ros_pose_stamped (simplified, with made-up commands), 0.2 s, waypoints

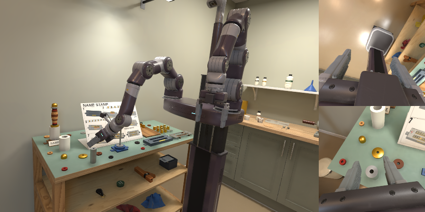R 536 -272 972, 37 -64 -67, -86 -51 1, 52. L 275 233 1193, -1 0 -100, 20 -98 0, 94. Base. Camera 915 606 1363, -68 -72 -18, -74 67 10
right_pose: {position: {x: 0.5357, y: -0.2724, z: 0.9723}, orientation: {x: 0.797, y: -0.449, z: 0.349, w: 0.206}}
right_gripper: {position: 0.0521}
left_pose: {position: {x: 0.2751, y: 0.2325, z: 1.1926}, orientation: {x: -0.995, y: -0.099, z: 0.005, w: 0.001}}
left_gripper: {position: 0.0940}
base: {forward: 0.0000, left: 0.0000, turn_left: 0.000}

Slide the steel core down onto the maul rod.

right_pose: {position: {x: 0.5377, y: -0.2708, z: 0.9702}, orientation: {x: 0.798, y: -0.445, z: 0.353, w: 0.202}}
left_pose: {position: {x: 0.2752, y: 0.2324, z: 1.1925}, orientation: {x: -0.995, y: -0.099, z: 0.005, w: 0.001}}
